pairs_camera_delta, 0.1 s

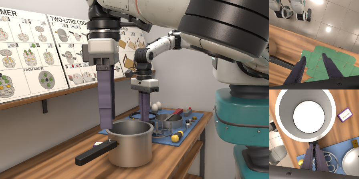R 43 120 985, 2 99 16, -58 -12 81, 8. L -57 62 508, 2 99 16, 0 16 -99, 55. Base. Camera 412, -3 -99 -16

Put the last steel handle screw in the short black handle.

R: position x=+0 y=+5 z=+1 grip=-8 | base forward=+0 left=+0 turn_left=+0.0
